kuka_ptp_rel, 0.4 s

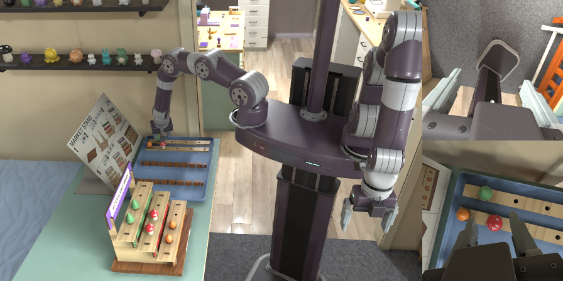R joints 96 71 16 75 70 -17 -37, -58 -694 89, -32 -36 -88, -75 67 0, 51. L joints 17 1 29 135 -1 16 9, 268 252 313, 0 0 -100, 43 -90 0, 94. Torso joints 952. Base. Camera 999 246 1054, -69 -43 -59, -51 86 -4

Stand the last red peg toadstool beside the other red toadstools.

R: PTP_REL {A1 0.03, A2 6.98, A3 -0.91, A4 -5.88, A5 -0.29, A6 -0.01, A7 0.27}
R: GRIP(41.1)
L: PTP_REL {A1 0.05, A2 0.02, A3 0.02, A4 0.00, A5 0.03, A6 -0.03, A7 -0.08}
